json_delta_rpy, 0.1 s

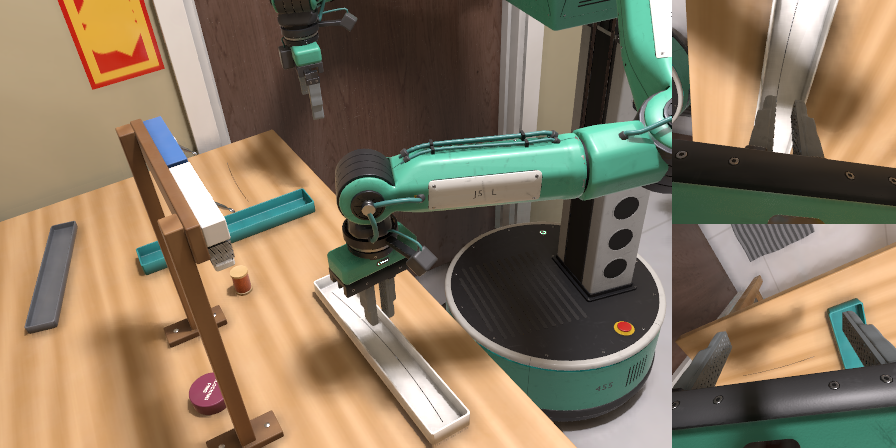R 577 28 173, 0 0 -100, 0 100 0, 110. L 595 537 80, 0 0 -100, 96 28 1, 16. Camera 717 1145 699, -11 -80 -60, -97 22 -13

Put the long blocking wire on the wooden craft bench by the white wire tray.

{"left": {"position": {"x": -1.3, "y": 0.6, "z": -11.4}}}
